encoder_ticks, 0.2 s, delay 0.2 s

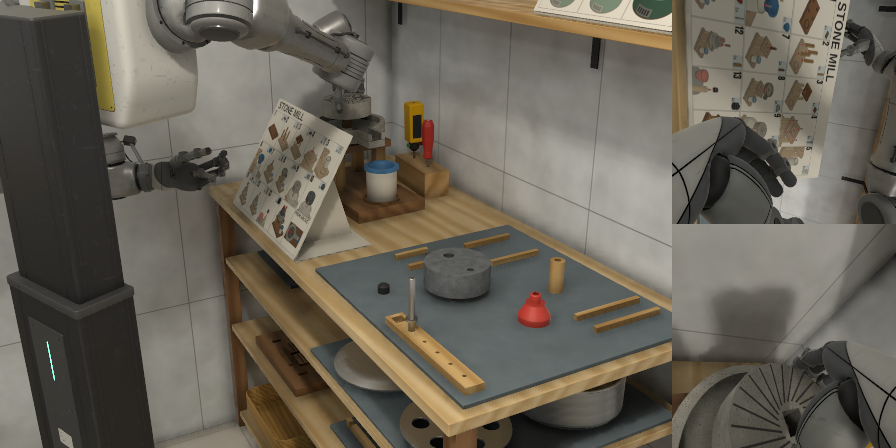R joints 67 8 -59 60 36 -61 41, 785 104 1040, 1 -2 -100, 92 40 0, 104, tips 8 -16 130, 26 123 128, 7 124 130, -12 121 127. L joints -40 16 -16 131 103 -37 40, 301 65 1028, 21 -85 49, -84 11 53, 29, tips 15 -28 134, 26 -73 135, 6 -74 135, -11 -44 71. Torso joints 886. Base. Camera -758 -1212 1520, 70 61 -37, 65 -76 -3
2809,2137,1373,2728,2462,1350,2516,104,8,-16,130,26,123,128,7,124,130,-12,121,127,1595,2225,1862,3543,3221,1630,2499,29,15,-28,134,26,-73,135,6,-74,135,-11,-44,71,886,0,0,2048

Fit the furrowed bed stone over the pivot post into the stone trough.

2802,2135,1370,2727,2453,1356,2519,104,8,27,133,22,95,135,6,105,132,-9,110,130,1593,2225,1862,3542,3223,1629,2496,29,15,-29,134,26,-73,135,7,-73,135,-11,-44,71,887,0,0,2048
